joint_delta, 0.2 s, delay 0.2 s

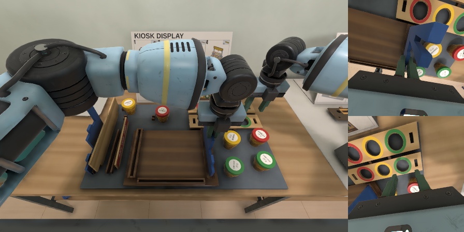R joints 115 46 -97 87 -89 85 -139, 558 -295 110, 0 -1 -100, -1 -100 1, 46. L joints 118 -7 -97 81 94 -84 87, 433 -117 127, 3 1 -100, 0 -100 -1, 7. Torso joints 433. Base. Head 0 50. Camera 176 0 519, 64 0 -77, 0 -100 0

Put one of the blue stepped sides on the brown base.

R500500500499500500499500 L487497498484502501486493 E500500
